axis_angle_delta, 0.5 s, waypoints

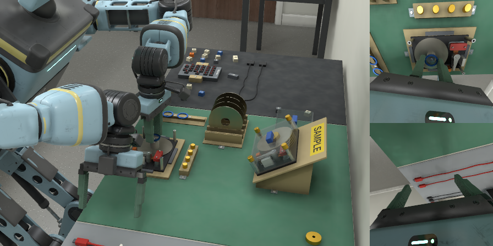R 429 -351 74, 0 -41 -91, 100 0 0, 110. L 428 -31 56, 0 0 -100, -26 -97 0, 31. Base. Camera 774 -1112 765, -20 84 -51, 97 23 0

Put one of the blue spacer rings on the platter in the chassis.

right position: 0.0 0.0 0.0; rotation: -0.95 0.30 -0.07 0.2
left position: 0.1 0.1 -0.3; rotation: -0.63 -0.65 -0.43 0.1; gripper: 2.1
base: 0.0 0.0 0.0
